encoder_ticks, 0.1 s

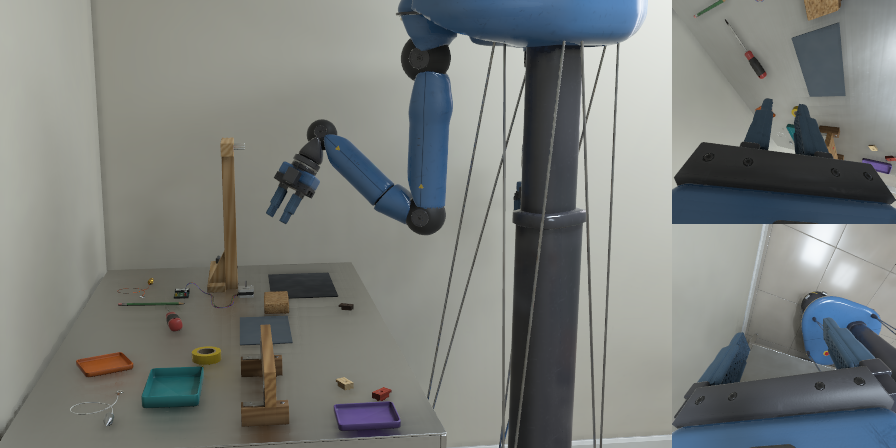R joints 47 -11 125 0 -111 -136, 273 -423 945, 3 -4 -100, -100 3 -4, 94. L joints 31 -6 138 -24 -107 76, 329 463 1064, 12 52 -85, -86 -38 -35, 30. Torso joints 771. Base. Camera -1339 1578 1430, 78 -60 -19, -61 -79 -1
2584,1922,3472,2049,784,506,94,2396,1975,3616,1776,835,2914,30,771,0,0,2048

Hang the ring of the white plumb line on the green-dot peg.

2583,1922,3472,2048,784,506,94,2489,2024,3572,1750,843,2805,30,771,0,0,2048
